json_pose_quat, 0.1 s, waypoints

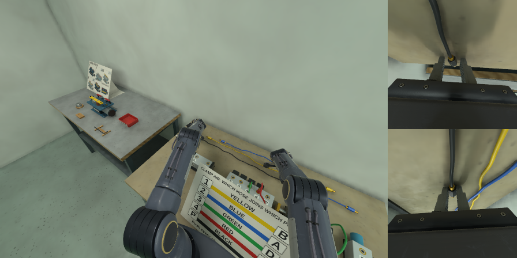R 680 -152 17, 15 -52 -84, 98 18 7, 16. L 677 567 17, 21 63 -75, -97 24 -7, 31. Base. Camera 43 50 795, 60 43 -68, 58 -81 0
{"right": {"position": [0.680, -0.152, 0.017], "rotation": [0.239, 0.622, 0.729, -0.156], "gripper": 0.016}, "left": {"position": [0.677, 0.567, 0.017], "rotation": [0.297, -0.584, 0.731, 0.190], "gripper": 0.031}, "base": [0.000, 0.000, 0.000]}

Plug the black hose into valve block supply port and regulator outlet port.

{"right": {"position": [0.681, -0.154, 0.016], "rotation": [0.238, 0.622, 0.729, -0.157], "gripper": 0.008}, "left": {"position": [0.677, 0.569, 0.015], "gripper": 0.000}}
